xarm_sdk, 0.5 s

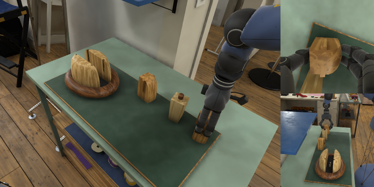R 660 -215 87, 0 -1 -100, -100 -1 0, 62, tips 0 -44 177, 15 41 178, -15 41 178. Camera 127 -187 626, 68 30 -67, 46 -89 6
arm.set_servo_cartesian([659.5, -214.7, 86.6, 179.9, -0.4, -89.3])
arm.set_gripper_position(348)
arm.move_thumb(0.0, -44.3, 176.7)
arm.move_index(15.2, 40.6, 178.1)
arm.move_middle(-15.2, 40.6, 178.1)

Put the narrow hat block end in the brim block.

arm.set_servo_cartesian([659.6, -215.1, 148.2, 179.9, -0.3, -89.3])
arm.set_gripper_position(254)
arm.move_thumb(0.0, -18.0, 170.5)
arm.move_index(15.2, 21.6, 174.1)
arm.move_middle(-15.2, 21.6, 174.1)
